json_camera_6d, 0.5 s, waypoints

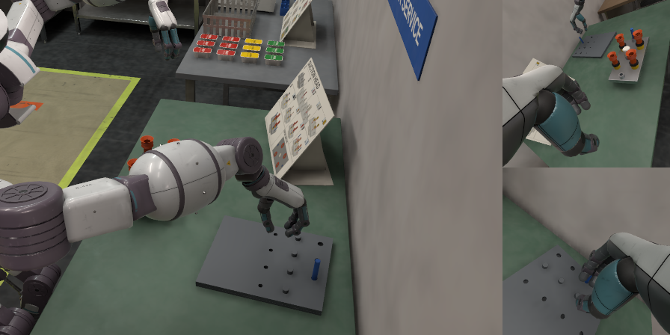R 71 147 1211, -7 81 59, 100 4 6, 25, tips 22 35 153, 34 80 154, 8 81 154. L -297 -396 1656, -6 80 59, -62 -50 61, 50, tips 21 -23 153, 30 -93 155, 6 -94 154. Base. Camera 981, 6 -80 -59
{"right": {"position": [0.071, 0.147, 1.211], "rotation": [-0.020, -0.591, 0.807, 0.997, 0.045, 0.057], "gripper": 0.025, "thumb": [0.022, 0.035, 0.153], "index": [0.034, 0.080, 0.154], "middle": [0.008, 0.081, 0.154]}, "left": {"position": [-0.297, -0.396, 1.656], "rotation": [-0.784, 0.331, -0.526, -0.619, -0.495, 0.610], "gripper": 0.050, "thumb": [0.021, -0.023, 0.153], "index": [0.030, -0.093, 0.155], "middle": [0.006, -0.094, 0.154]}, "base": [0.000, 0.000, 0.000]}

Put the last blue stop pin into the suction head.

{"right": {"position": [0.162, 0.193, 1.195], "rotation": [-0.055, -0.592, 0.804, 0.997, 0.014, 0.078], "gripper": 0.025, "thumb": [0.022, 0.035, 0.153], "index": [0.034, 0.081, 0.154], "middle": [0.008, 0.081, 0.154]}, "left": {"position": [-0.297, -0.396, 1.657], "rotation": [-0.784, 0.330, -0.526, -0.619, -0.495, 0.611], "gripper": 0.049, "thumb": [0.021, -0.023, 0.153], "index": [0.030, -0.093, 0.155], "middle": [0.006, -0.094, 0.154]}, "base": [0.000, 0.000, 0.000]}
